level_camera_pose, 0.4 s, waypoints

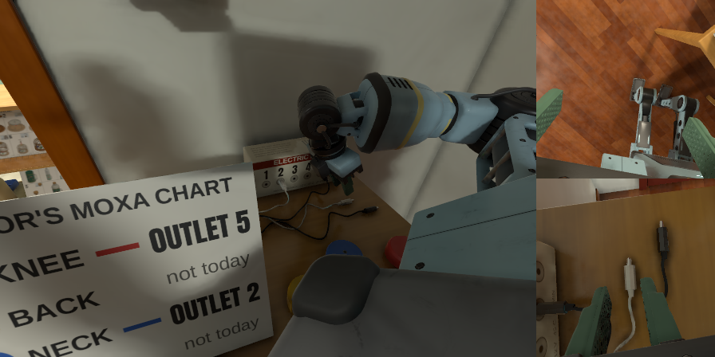R 172 324 427, 42 89 19, 43 -1 -90, 28. L -361 34 -190, 0 100 0, 58 0 81, 110. Base. Head -54 36. Camera 1188, 0 58 81, 100 0 0
R543581357542589519543499410028 L410508202500600500558500581110 B500500500 E500500

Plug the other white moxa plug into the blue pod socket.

R544586356544589513530499405028
